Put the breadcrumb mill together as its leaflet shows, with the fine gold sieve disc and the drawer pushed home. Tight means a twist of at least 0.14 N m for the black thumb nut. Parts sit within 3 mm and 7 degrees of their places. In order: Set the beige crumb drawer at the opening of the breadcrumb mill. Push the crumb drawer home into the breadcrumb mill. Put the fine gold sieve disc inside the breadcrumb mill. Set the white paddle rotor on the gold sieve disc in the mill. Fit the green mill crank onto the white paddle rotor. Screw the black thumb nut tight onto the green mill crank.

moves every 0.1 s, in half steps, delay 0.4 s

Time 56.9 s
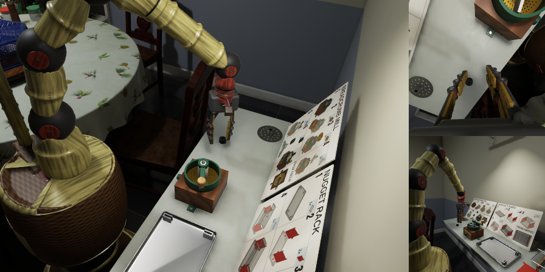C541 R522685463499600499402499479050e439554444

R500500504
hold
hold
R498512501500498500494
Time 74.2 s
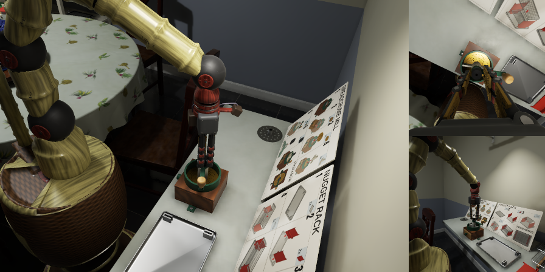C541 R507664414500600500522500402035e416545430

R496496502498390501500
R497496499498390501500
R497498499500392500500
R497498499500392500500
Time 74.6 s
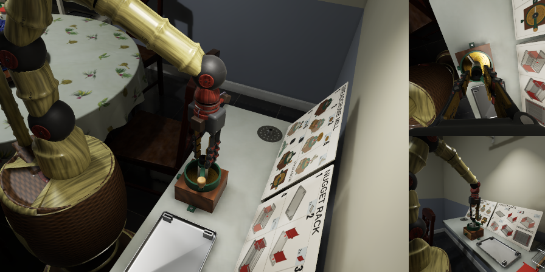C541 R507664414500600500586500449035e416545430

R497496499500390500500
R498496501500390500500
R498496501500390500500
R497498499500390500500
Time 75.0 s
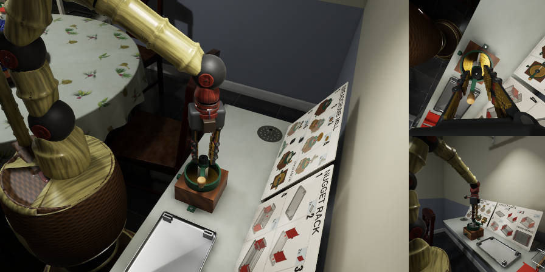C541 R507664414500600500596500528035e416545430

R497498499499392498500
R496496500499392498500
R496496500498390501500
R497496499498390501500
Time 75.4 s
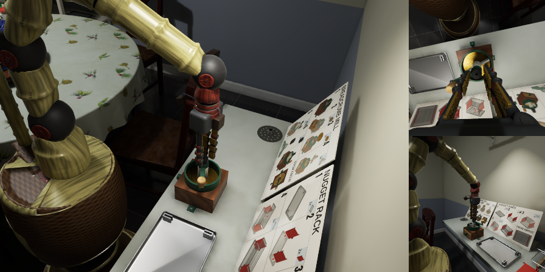C541 R507663415500600500544500590035e416545430

R498498501500390500500
R498498501500390500500
R496496500499392498500
R496496500499392498500
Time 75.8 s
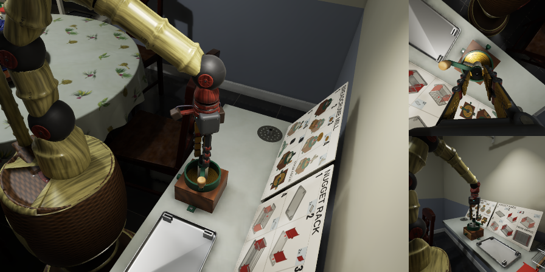C541 R507663414500600500464500593035e416545430

R496496500500390500500
R498496501500390500500
R500496500500390500500
R497498499499390498500
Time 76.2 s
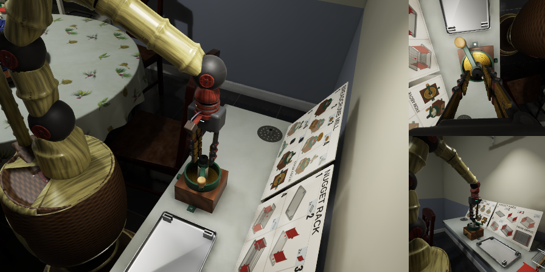C541 R507664414500600500407500537035e416545430

R496498500499390498500
R496496500500398500500
R498496501500438500500
R498496501500478500500
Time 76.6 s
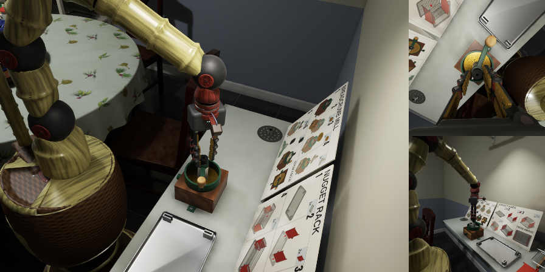C541 R507663414500600500410500457035e416545430

hold
R497496499499500498482
hold
hold
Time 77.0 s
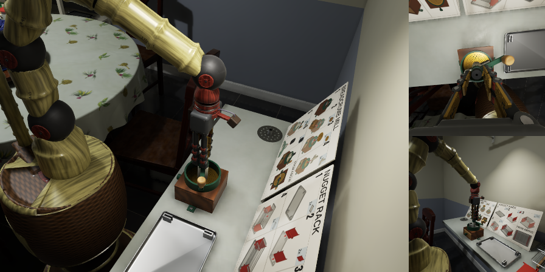C541 R507664414500600500457500410035e416545430

hold
hold
hold
hold
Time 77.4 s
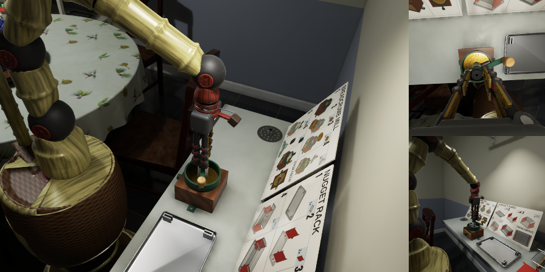C541 R507663414501600500459500409035e415545430

hold
hold
hold
R496496500500546500500
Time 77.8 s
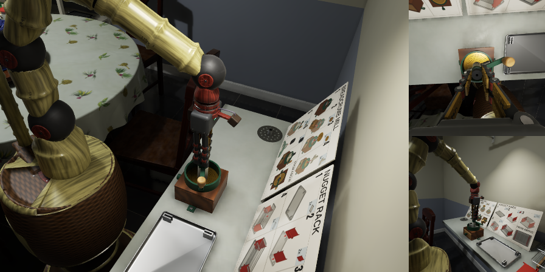C541 R507664414500600500459500409026e416545430

R496496500500592500500
R497496499500608500500
R497496499502610499500
R497496499502610499500
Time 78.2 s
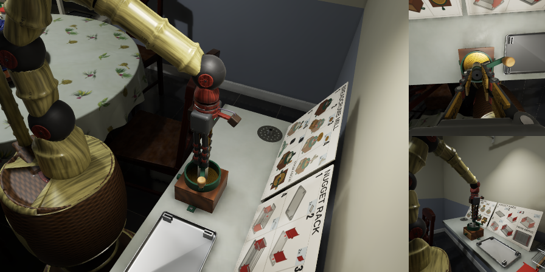C541 R507664415501600500459500409026e415545430

R497496499502610499500
R497496499500610500500
R497496499500610500500
R498496501502610499500
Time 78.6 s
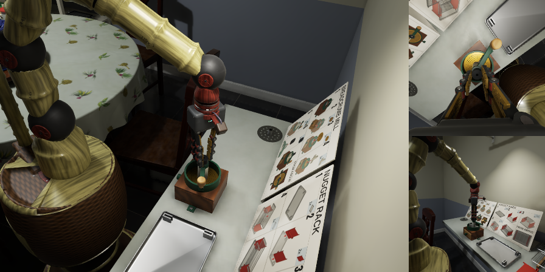C541 R507664415500600500408500461025e415545430

R498496501502610499500
R498496501502610499500
R498496501502608499500
R498496501502608499500
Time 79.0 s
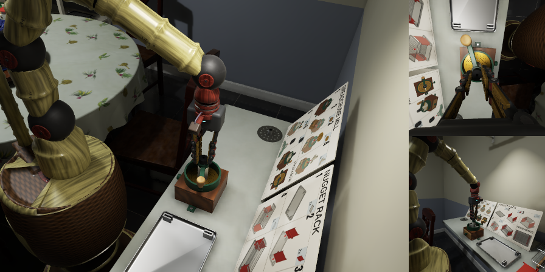C541 R507664414500600500409500542025e416545430

R498496501502610499500
R498496501502610499500
R500496500502610499500
R500496500502610499500
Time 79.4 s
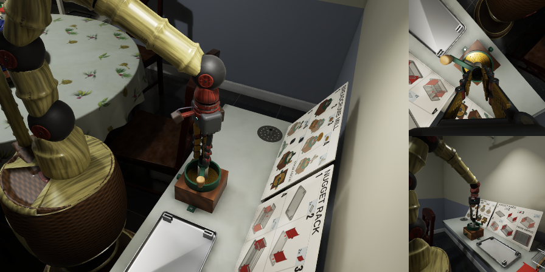C541 R507664414500600500469500595025e416545430

R500496500501610497500
R500496500499610498500
R500496500499610498500
R500496500501610497500
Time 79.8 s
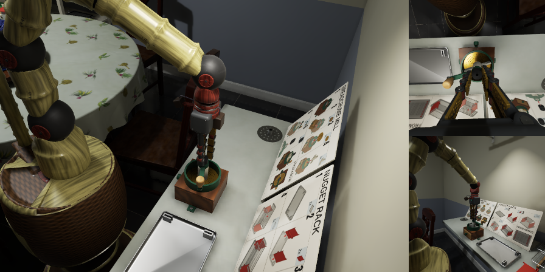C541 R507664414499600500548501587025e416545430

R499496498501610497500
R499496498501610497500
R499496498499610498500
R499496498499610498500
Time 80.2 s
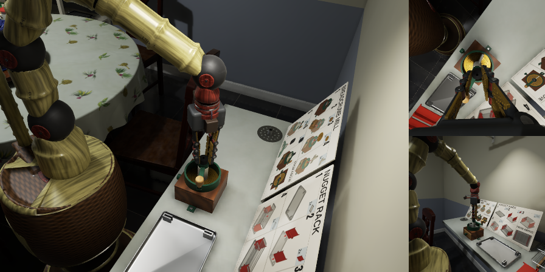C541 R507664415499600500597501524025e416546430

R499496498499610498500
R499496498499610498500
R499496498499602498510
R499496498499564498500
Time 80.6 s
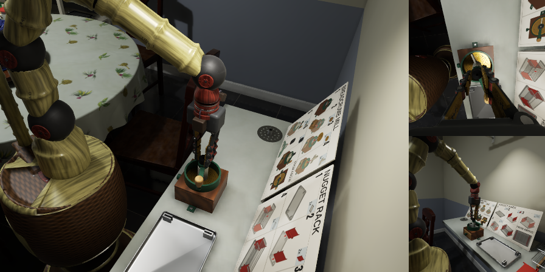C541 R507664415500600500583500444025e416546430

hold
Re509492500
R497496499500500500500
hold
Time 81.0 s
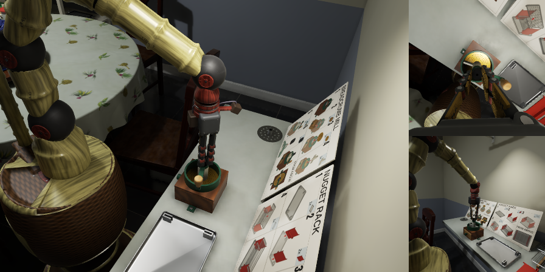C541 R507664415500600500518500402025e416546430

R496498500500492500500
R496498500500454500500
R496498500500412500500
R498496501499394498500
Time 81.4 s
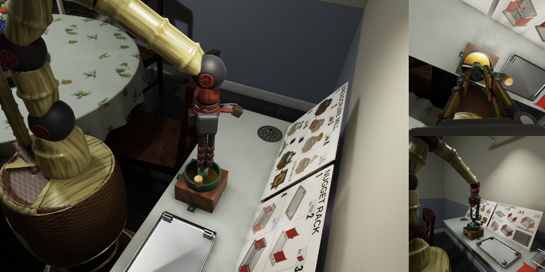C541 R507664414500600500508500400035e416545430

R498496501499392498500
R496496500498390501500
R497498499498390501500
R497496499500390500500
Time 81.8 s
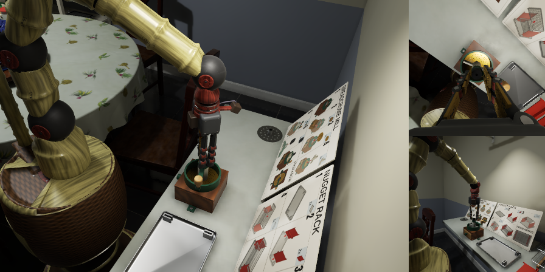C541 R507664414500600500540500408035e416545430

R497496499500390500500
R496496500500390500500
R496498502500392500500
R498498501500392500500
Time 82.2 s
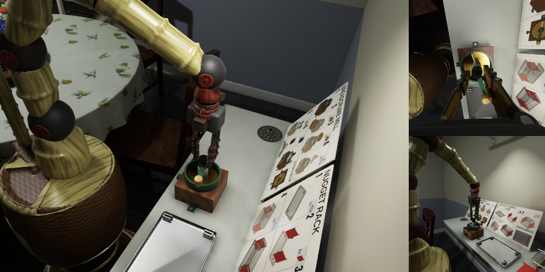C541 R507664414500600499594500467035e416545430

R497496499500390500500
R497496499500390500500
R497496499499390498500
R497498499497390499500
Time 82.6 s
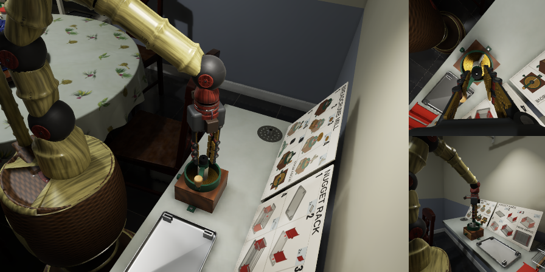C541 R507664415500600500588500547035e416545430

R496496500498392501500
R498496501500392500500
R498496501500390500500
R497498499500390500500
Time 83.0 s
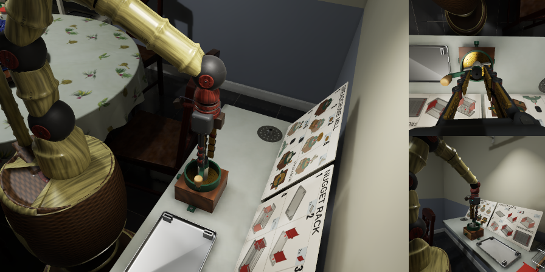C541 R507664414500600500525500597035e416545430

R496498500499390498500
R496498500499390498500
R496496502498390501500
R498496501498392501500
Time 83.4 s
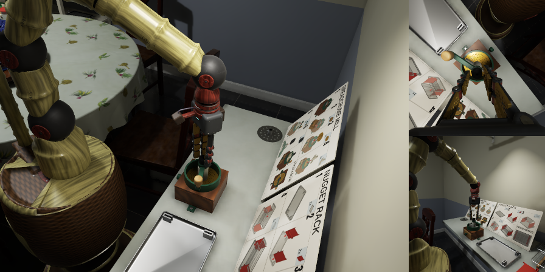C541 R507664414500600500446500584035e416545430

R500496500500392500500
R497496499500390500500
R496496500500390500500
R496498500499390498500
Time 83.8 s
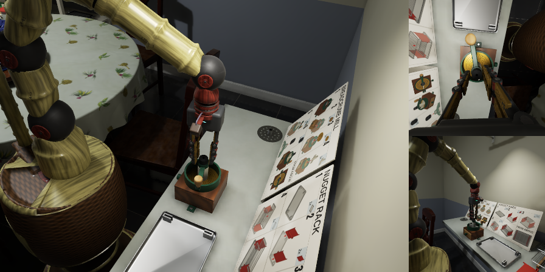C541 R507664414500600500401500517035e416545430

R497498499499398498500
R497496499500436500500
hold
hold
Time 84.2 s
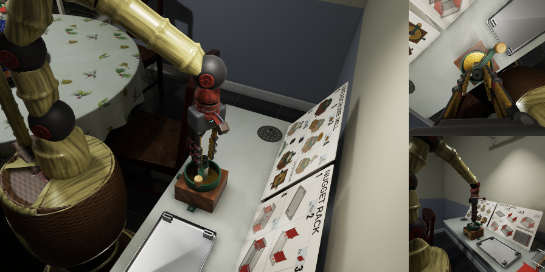C541 R507664414500600500421500439035e416545430

R496498502500500500482
hold
hold
R497496499
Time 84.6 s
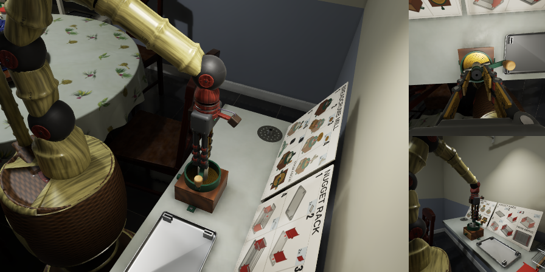C541 R507664414500600500459500409035e416545430

hold
hold
hold
hold
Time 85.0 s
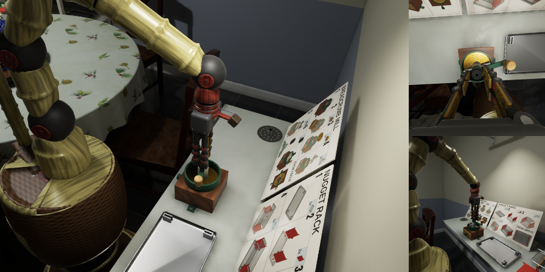C541 R507664415500600500459500409035e416545430

hold
hold
hold
hold
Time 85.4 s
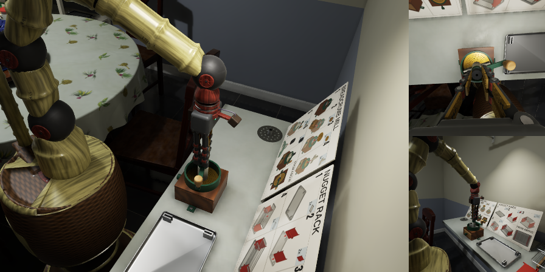C541 R507664414500600500459500409025e416545430

R497496499500546500500
R497496499500592500500
R497496499502608499500
R498496501502610499500
R498496501500610500500
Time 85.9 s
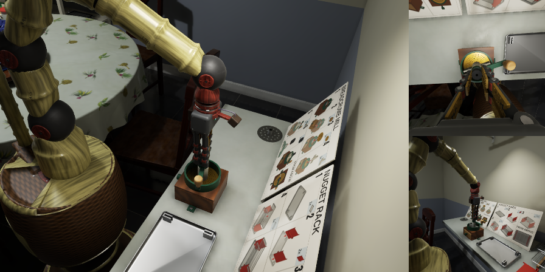C541 R507664414500600500455500411025e416545430

R498496501499610498500
R498496501501610497500
R498496501502610499500
R498496501502610499500
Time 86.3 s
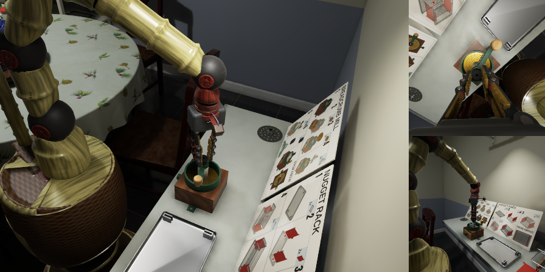C541 R507664414500600500404500471025e416545430

R500496500500610500500
R500496500502610499500
R500496500501610497500
R500496500501610497500
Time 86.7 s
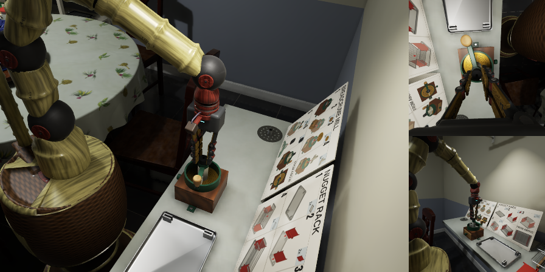C541 R507664414500600500414500551025e416545430

R500496500501608497500
R500496500499608498500
R500496500501610497500
R499496498501610497500
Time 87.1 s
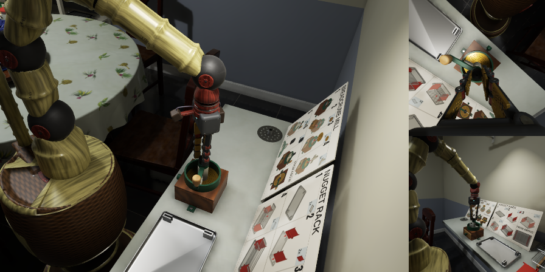C541 R507664415500600500479500598025e416545430

R499496498499610498500
R499496498499610498500
R499496498501610497500
R499496498501610497500
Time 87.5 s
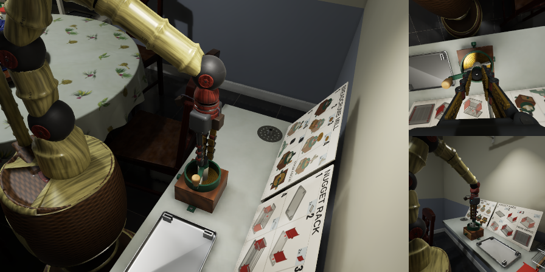C541 R507664415500600500557500582025e416545430

R499496498499610498500
R499496498499610498500
R498496496499610498500
R498496496500610500500
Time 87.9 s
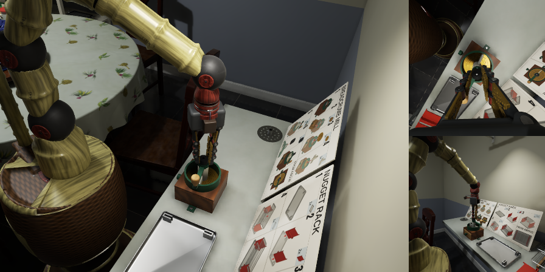C541 R507664415500600500599500513025e416545430

R496496497500610500500
R497496499499608498500
R497496499500602500510
R497496499500564500500
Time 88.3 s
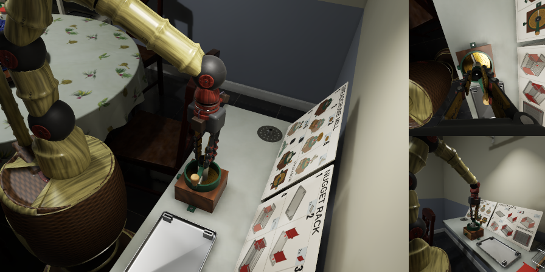C541 R507664415500600500577500436025e416545430

R497496499499522498500
hold
R496496500500500500500
hold
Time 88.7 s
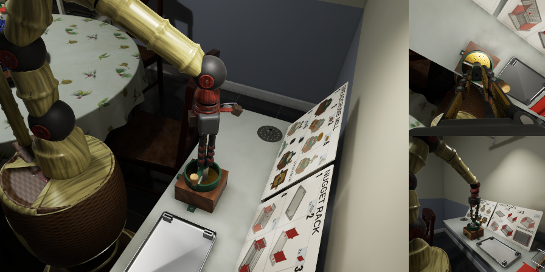C541 R507664415500600500512500401025e416545430

R498498501500492500500
R498498501500456500500
R497496499500418500500
R496496500500400500500
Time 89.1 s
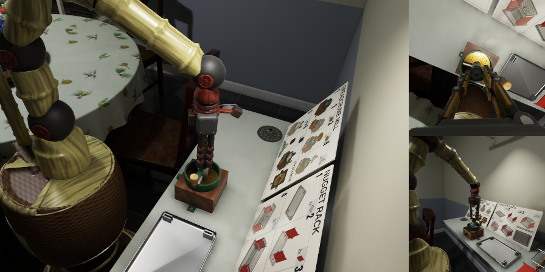C541 R507664414500600500508500400035e416545430

R496496500499396498500
R497498499499396498500
R497496499500396500500
R498496501498396501500
